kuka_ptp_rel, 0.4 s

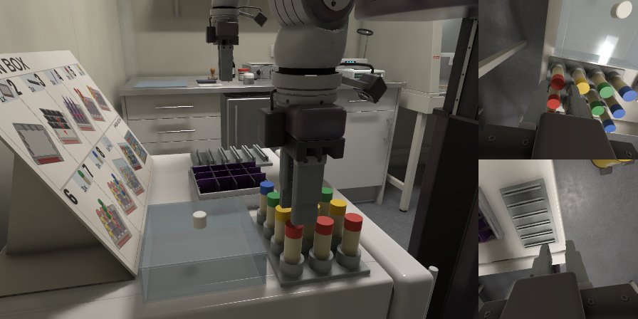R joints 3 35 37 86 0 22 -3, 450 -210 202, 0 0 -100, 1 -100 0, 22. L joints 15 61 22 83 0 14 -15, 445 293 99, -1 0 -100, 0 -100 0, 30. Torso joints 885. Base. Camera 577 602 276, -18 -92 -34, -98 20 0

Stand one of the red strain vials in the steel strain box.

L: PTP_REL {A1 0.05, A2 3.77, A3 -0.31, A4 -3.30, A5 0.00, A6 -0.16, A7 -0.05}
